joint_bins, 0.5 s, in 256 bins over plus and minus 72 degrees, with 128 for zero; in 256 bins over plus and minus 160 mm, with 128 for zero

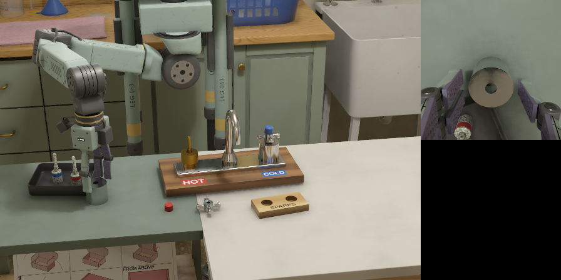R joints 82 105 -82 103 -74 94 141, 652 -233 59, 0 0 -100, 88 -48 0, 63. Torso joints 595. Camera 2087 -123 838, -89 10 -44, 12 99 -2

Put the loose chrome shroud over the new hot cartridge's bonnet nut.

128 127 126 129 127 127 128 133 128
